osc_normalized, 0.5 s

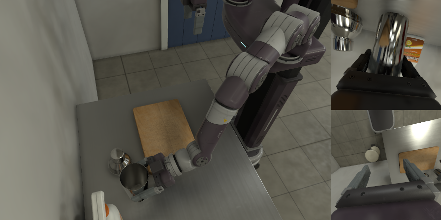R 350 13 320, 0 0 -100, 0 100 0, 94. L 680 451 88, 95 5 -31, -6 100 -1, 80. Camera 665 755 823, -17 -59 -79, -96 27 0

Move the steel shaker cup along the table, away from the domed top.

[-0.002, 0.000, 0.001, 0.000, 0.000, 0.000, -1.00, -0.578, -0.001, 0.098, 0.007, -0.005, 0.101, -0.49]
